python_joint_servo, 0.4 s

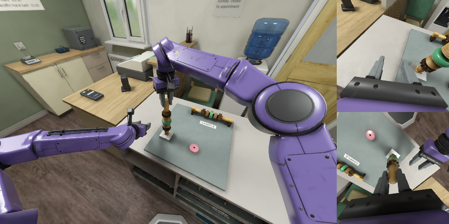R joints 126 -4 64 53 97 113 166, 544 41 282, 0 0 -100, -45 89 0, 25. L joints 105 61 65 132 12 68 65, 538 164 128, 81 -14 -58, -17 -98 0, 47. Torso joints 745. Base. Camera 133 6 606, 73 5 -68, 6 -100 0
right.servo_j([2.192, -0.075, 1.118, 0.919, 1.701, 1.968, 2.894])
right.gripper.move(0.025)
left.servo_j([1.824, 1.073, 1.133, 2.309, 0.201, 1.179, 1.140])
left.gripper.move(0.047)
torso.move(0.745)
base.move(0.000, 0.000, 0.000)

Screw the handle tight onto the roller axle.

right.servo_j([2.186, -0.067, 1.131, 0.924, 1.685, 1.970, 2.489])
right.gripper.move(0.037)
